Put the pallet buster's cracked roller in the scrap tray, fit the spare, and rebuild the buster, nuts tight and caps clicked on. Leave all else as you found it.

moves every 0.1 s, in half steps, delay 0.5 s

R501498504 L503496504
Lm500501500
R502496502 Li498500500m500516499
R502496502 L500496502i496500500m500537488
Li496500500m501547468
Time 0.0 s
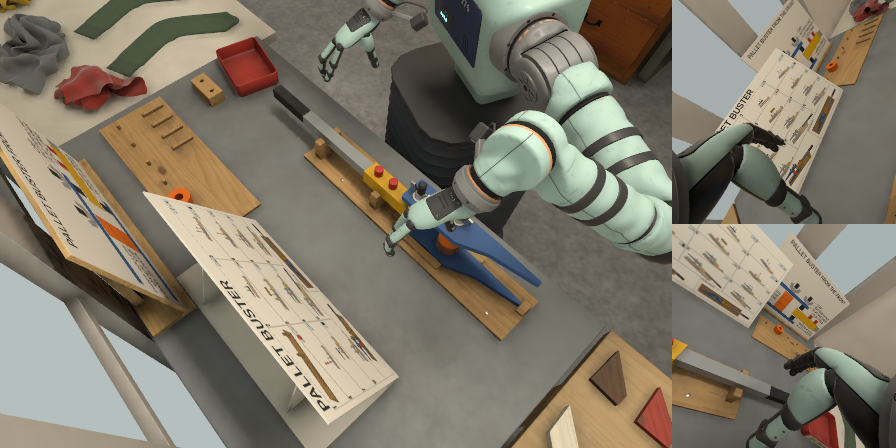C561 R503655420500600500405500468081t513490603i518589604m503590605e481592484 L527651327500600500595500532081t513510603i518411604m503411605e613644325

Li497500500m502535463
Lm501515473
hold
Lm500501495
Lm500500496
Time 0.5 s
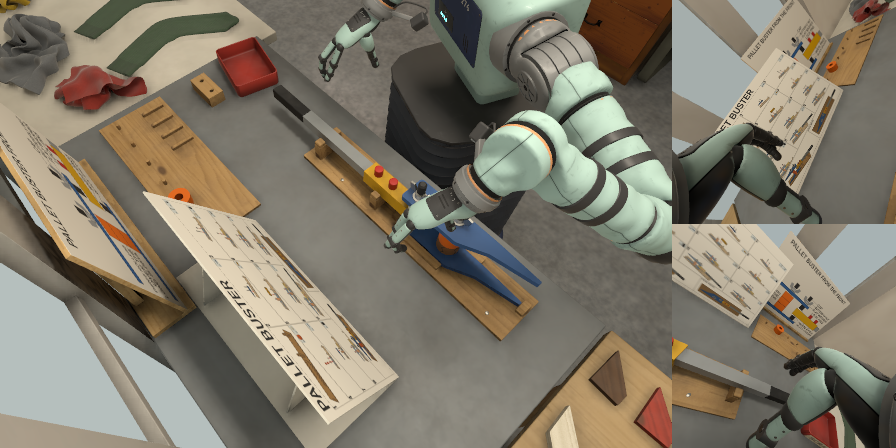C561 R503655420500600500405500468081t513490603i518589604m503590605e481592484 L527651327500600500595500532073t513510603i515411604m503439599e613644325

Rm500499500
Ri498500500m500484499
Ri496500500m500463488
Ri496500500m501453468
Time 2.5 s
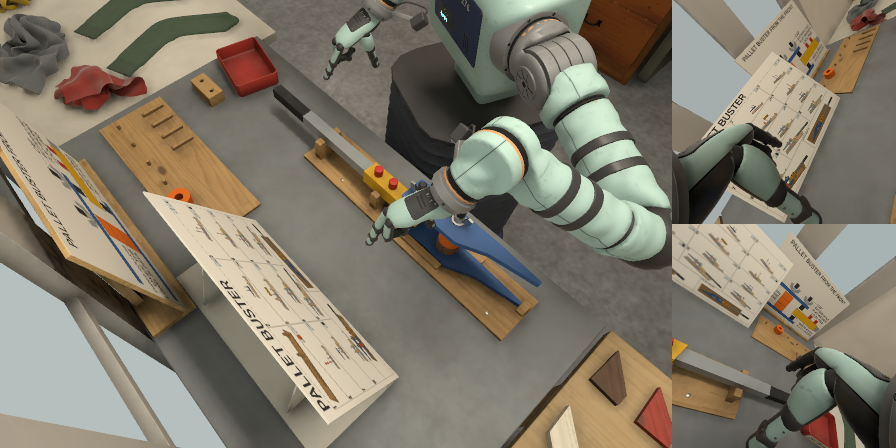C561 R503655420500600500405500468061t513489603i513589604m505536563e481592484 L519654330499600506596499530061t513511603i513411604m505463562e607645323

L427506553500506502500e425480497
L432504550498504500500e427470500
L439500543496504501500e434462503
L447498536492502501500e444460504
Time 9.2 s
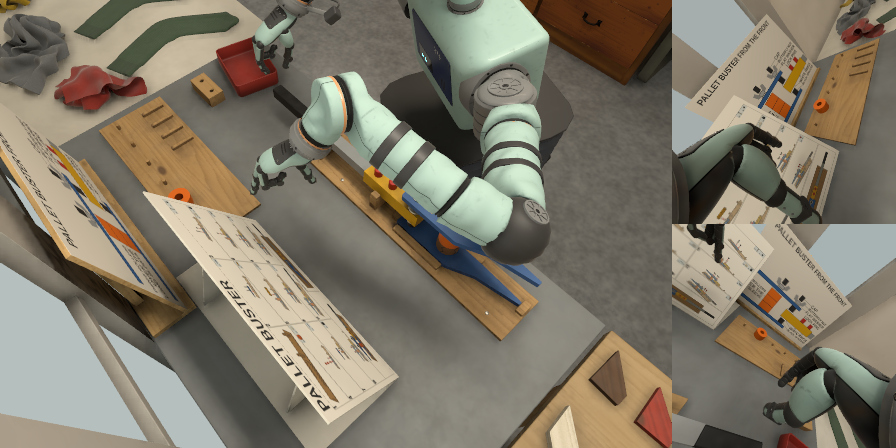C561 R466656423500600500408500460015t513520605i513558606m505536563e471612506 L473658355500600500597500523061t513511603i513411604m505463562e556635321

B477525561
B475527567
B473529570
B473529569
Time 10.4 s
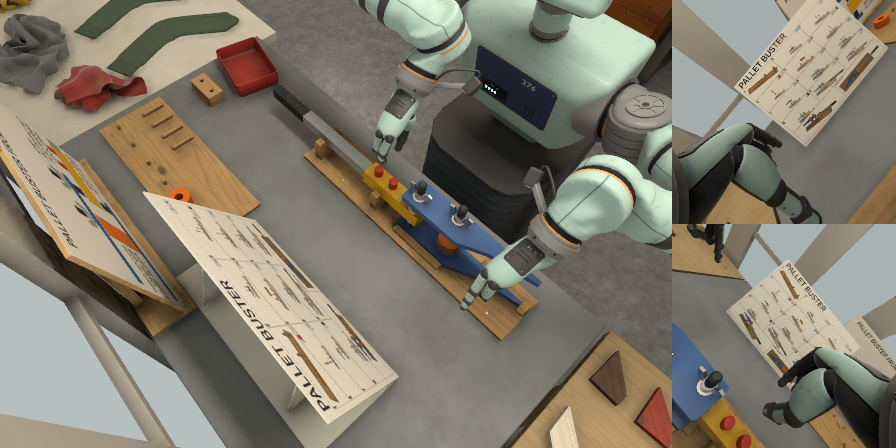C561 R522656367499600500433500426015t513520605i513558606m505536563e492612445 L557659308499600501579500561061t513511603i513411604m505463562e646635312

hold
hold
R510506503
R512516500
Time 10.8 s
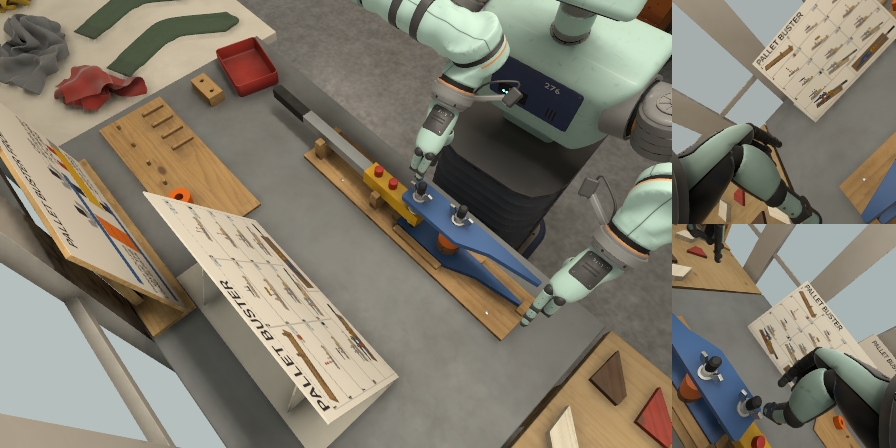C561 R533656361500600500438500421015t513520605i513558606m505536563e498613437 L572658305500600500575500566061t513511603i513411604m505463562e660635314

R506522501
R502524502
R501514504
hold
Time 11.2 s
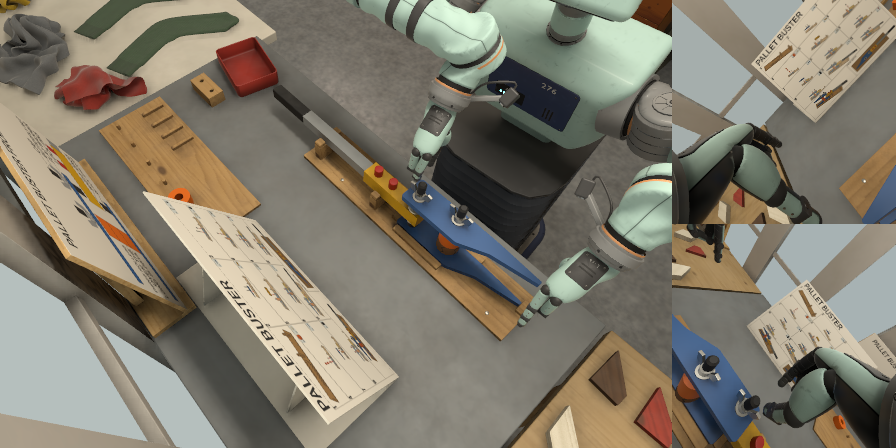C561 R533656361500600500438500422015t513520605i513558606m505536563e498612436 L571659305500600500575500566061t513511603i513411604m505463562e661635314

R501498504 L501496504
hold
hold
hold
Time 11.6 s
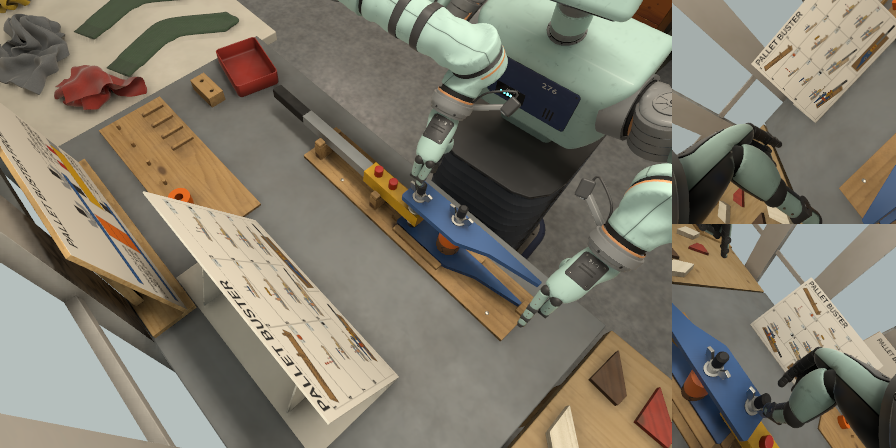C561 R534661361500600500438500422015t513520605i513558606m505536563e498614434 L571659304500600500575500566061t513511603i513411604m505463562e660635314

R500506502
R498514502
R496520503
R496524503
R498522502
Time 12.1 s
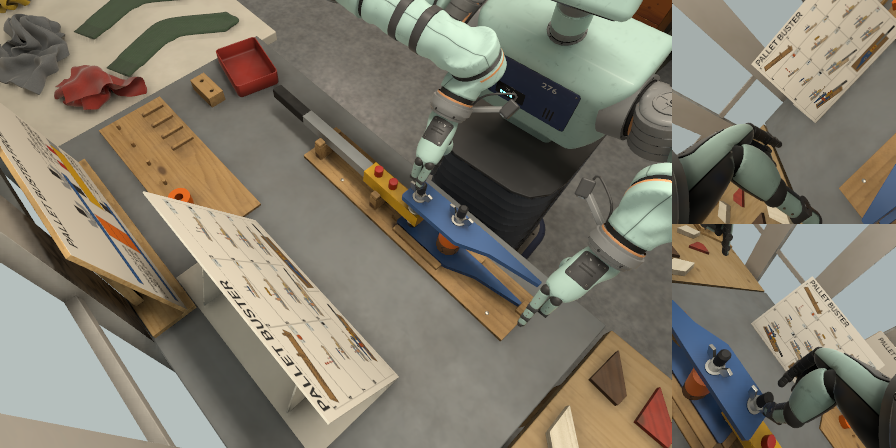C561 R534662361500600500438500422015t513520605i513558606m505536563e497615434 L571659305500600500575500566061t513511603i513411604m505463562e660635314

R498516502
R500508502
R500500502
hold
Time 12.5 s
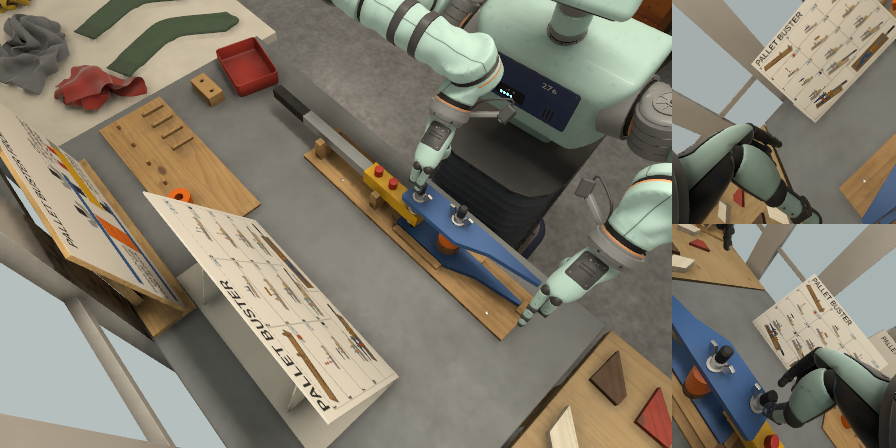C561 R534665361500600500438500422015t513520605i513558606m505536563e497616434 L571659305500600500575500566061t513511603i513411604m505463562e660635314

Rt500503500i500497500
Rt500506500i500494500
hold
Rt500505500i500494500
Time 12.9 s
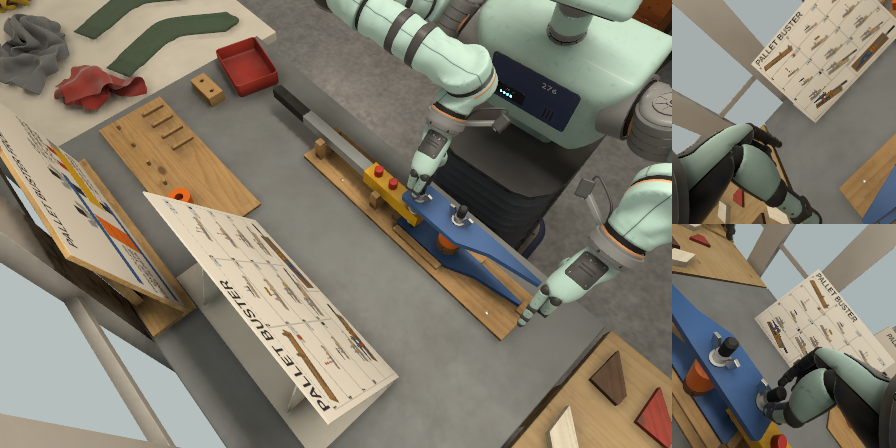C561 R534669361500600500438500422015t513520605i513558606m505536563e496618433 L571659305500600500575500566061t513511603i513411604m505463562e660635314

Rt500505500i501494500
Rt500499500i501494500
Rt500503499i500496499
Rt501509497i501492497m500500498
Rt501515496i502488495m500500497
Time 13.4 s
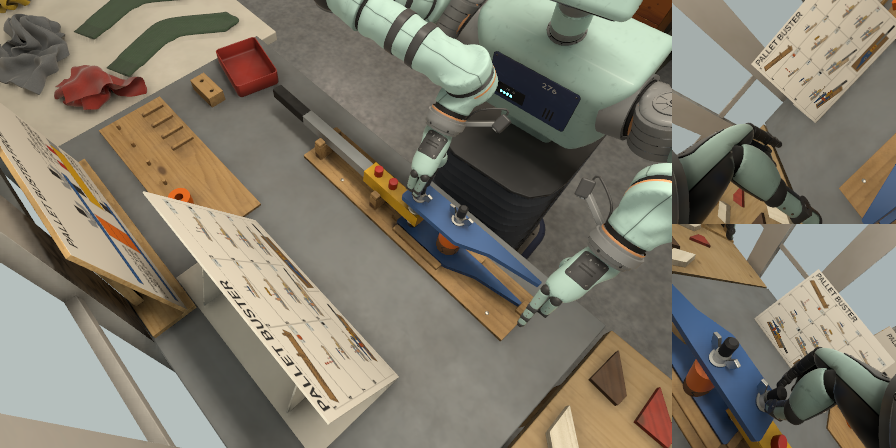C561 R534669360500600500438500422008t513525605i513554606m505536563e496618433 L571659305500600500575500566061t513511603i513411604m505463562e660635314

Rt501515495i502487495
Rt501515495i502486495m500500497
hold
Rm500500497
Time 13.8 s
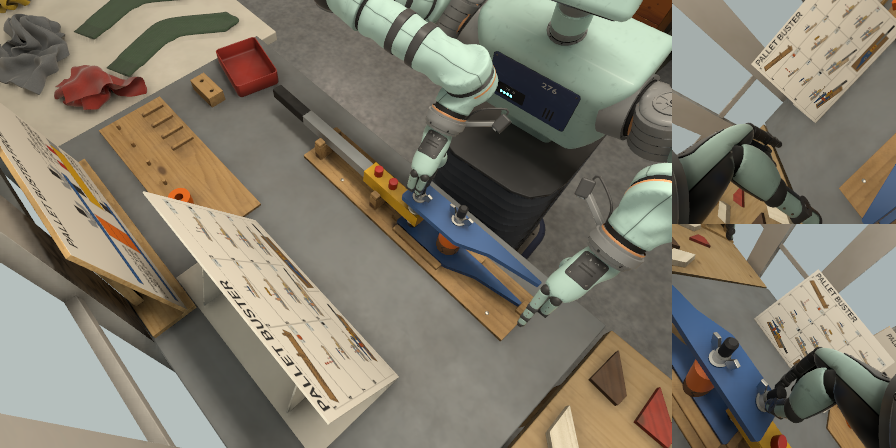C561 R534669360500600500438500422005t513526605i513550606m505536562e496618433 L571659305500600500575500566061t513511603i513411604m505463562e660635314

R501492504
R501488504
R500484502m500500497
R500482502
R501486504
R501490504m500501498
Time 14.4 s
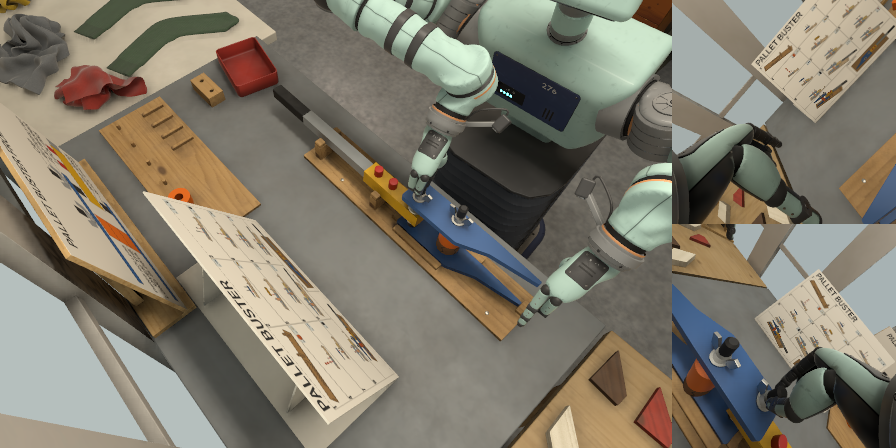C561 R534669361500600500438500422004t513527604i513550606m505537558e496618433 L571659305500600500575500566061t513511603i513411604m505463562e660635314

hold
R498496502
hold
hold
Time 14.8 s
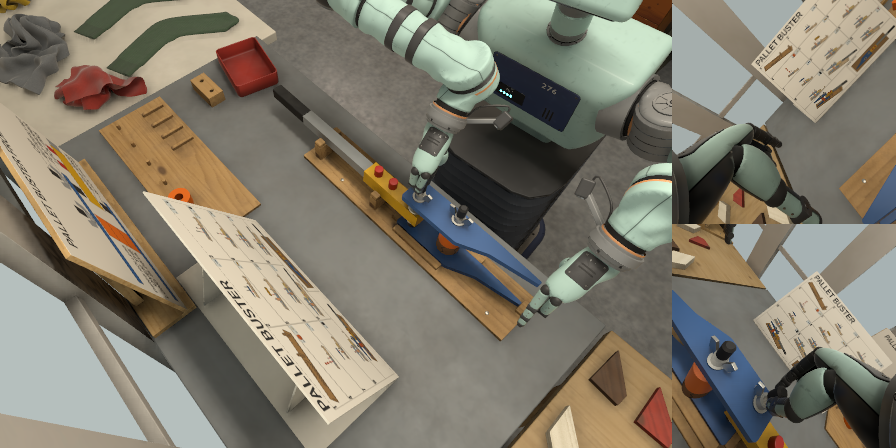C561 R534667360500600500438500422004t513527604i513550606m505537555e496617433 L571659305500600500575500566061t513511603i513411604m505463562e661635314

R503484504t501513496 L496496513t500497501i500502501
R499472504t501512496i502487495 L490496526t500492501i500508501
R476466514t501511497i502488496 L482494543t500489501i500511501
R453468525 L474492560t500488500i500512500
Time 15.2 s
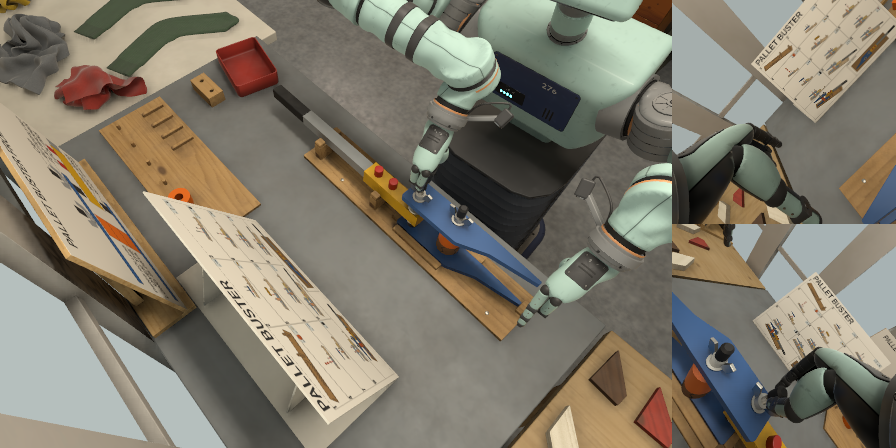C561 R534666360500600500438500422004t513527604i513550606m505538553e496617434 L571659305500600500575500566061t513511603i513411604m505463562e660635314

R430484534t501511497i502489496 L465492578t500489500i500508499
R413502541502500498500 L460492585t500488500i500508499
R407508544t501511497 L458492587t500486500i500512500
R409510543i501490497 L460492589t500488500i500512500
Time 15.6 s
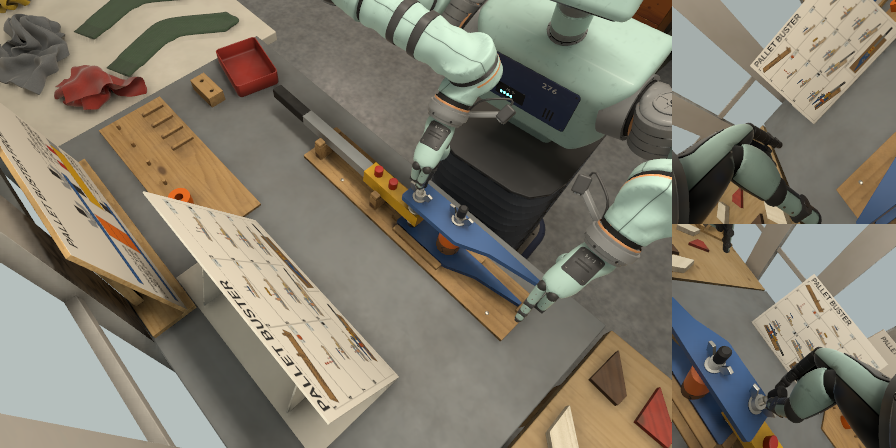C561 R534663361500600500438500422004t513527604i513550606m505538553e497615434 L570659307500600500575500566056t513507604i513414605m505463562e659635314

R411510543500500500500 L462490588t500500499i500502500
R411510543 L465492584t500496499i500505499m500500499
R409512543500500498500 L470502571t500499500i500504500m501500500
R411516541 L477514554t500497500
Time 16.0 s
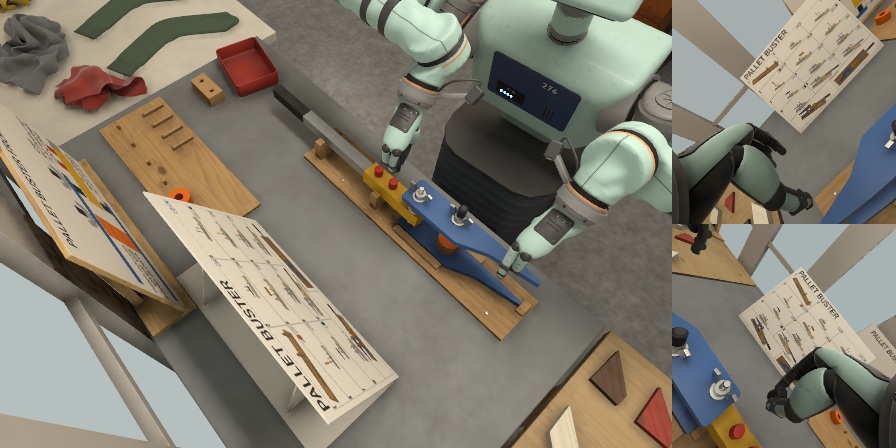C561 R519660367501600500438501421005t513526605i513550606m505538553e491617448 L563658322500600500575500566035t513493605i513428605m505463562e649631313

R420532536 L488520530t500501500i500499500m500500501
R432550530 L497520510t500496499i500504499m499500500
R453570523502500500500 L502512502t500499500i500501500
R474586514
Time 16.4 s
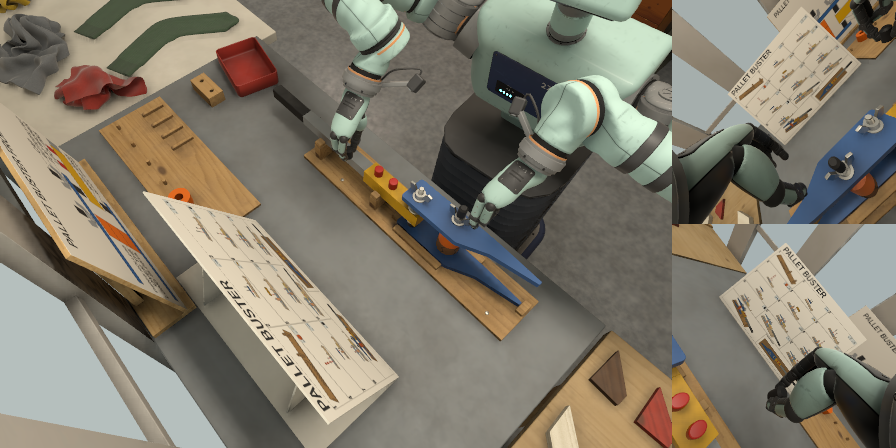C561 R496663378502600500438501421005t513527605i513550606m505538553e486625469 L553657343500600500575500566020t513484604i513438605m505463562e630623316

R489592506t501510497 Lt500496500i500504500m500500499
R498590502 Lt501491499i501509498m501500497
R502576502 Lt500501500i499500500m500500501
R504558499 Lt499502501i499496501
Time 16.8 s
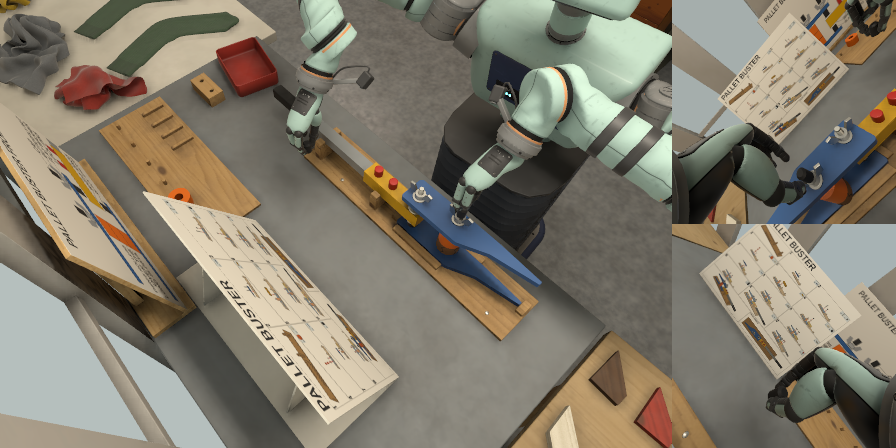C561 R480671385503600500438502421004t513527604i513550606m505538553e485629478 L550661349500600500575500566018t513482604i513440605m505463562e626623316

R504538499 Lt499504501m500500502
R502520502
R502512502
R502508500t501507498i501492497
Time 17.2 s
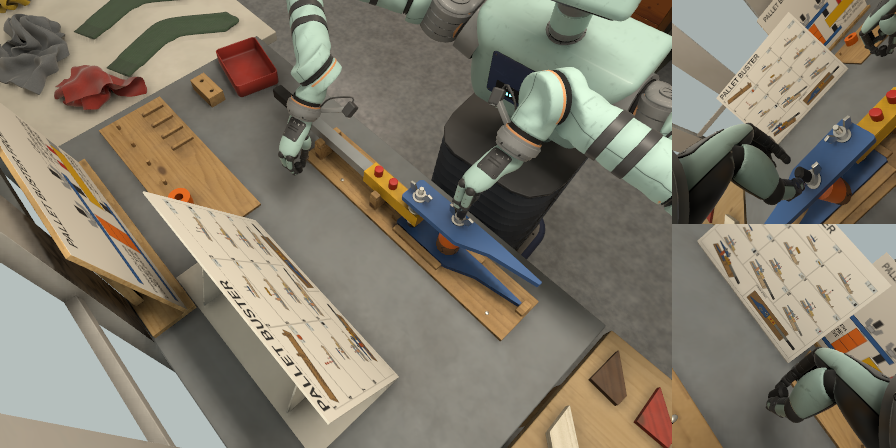C561 R476691387503600501439503421004t513527604i513550606m505538553e483637479 L550662349500600500575500566011t513478604i514445605m505463561e626624316

Rt500502499i500497499
R502500500t500499500i500501500
Rt500499500i500502500
Rt500499500i500502500
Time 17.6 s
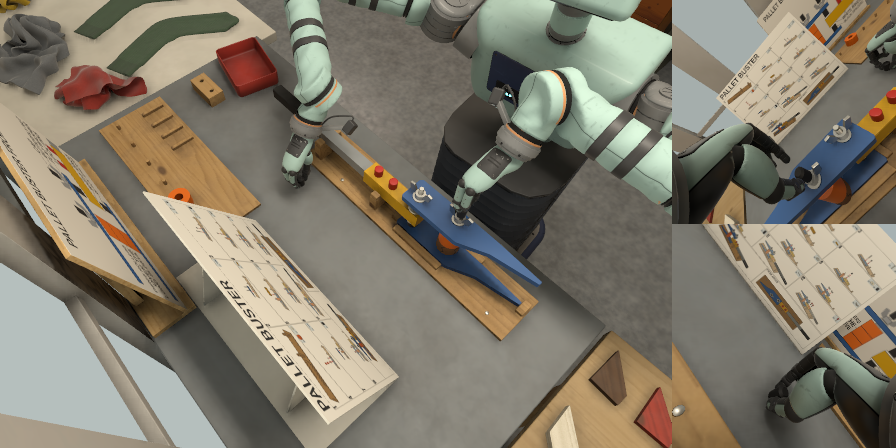C561 R476701387503600501439503421004t513527604i513550606m505538553e482640478 L550662349500600500575500566015t513480605i513442606m505463562e626624316

R502496502t500498500i499502500
Rt500495500i499506500m500500501
Rt500494500i500507500m500499504
Rt500496500m500499503
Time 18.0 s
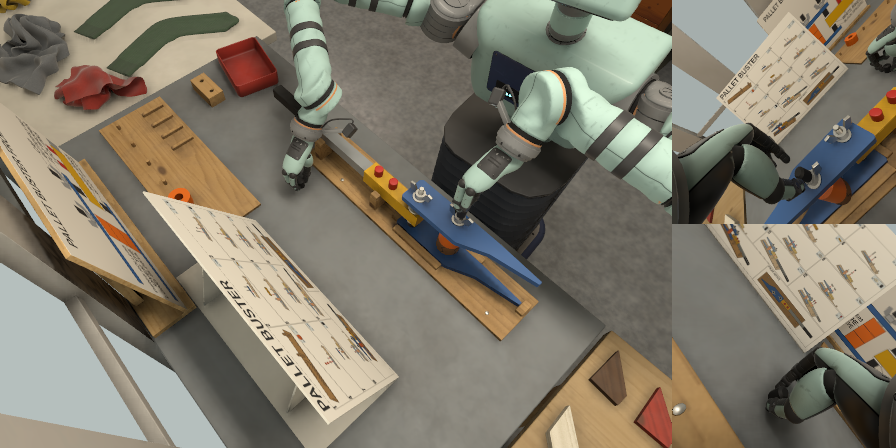C561 R476703387503600501438503421007t513525605i513551606m505538553e482641477 L550662349500600500575500566015t513480605i513442606m505463562e626624316

Rm500499506
hold
R504496499m500500504 L504498499
R506496497 L506498497
